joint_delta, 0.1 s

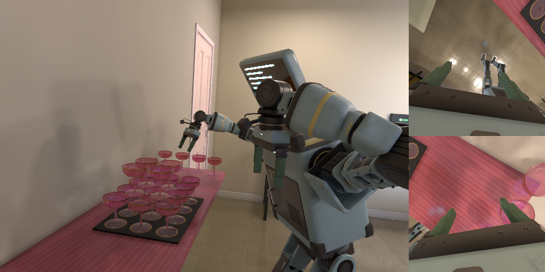R joints 116 98 -81 94 101 -82 -23, 401 -605 158, 41 16 -90, 34 -94 0, 101. L joints 157 67 -102 121 -56 108 -122, 325 317 272, 0 0 -100, 0 -100 0, 110. Torso joints 468. Base. Camera 641 947 465, -22 -96 -14, -98 21 6

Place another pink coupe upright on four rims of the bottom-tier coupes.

R501496483399512496402500 L499500499500499500500500 B500500500
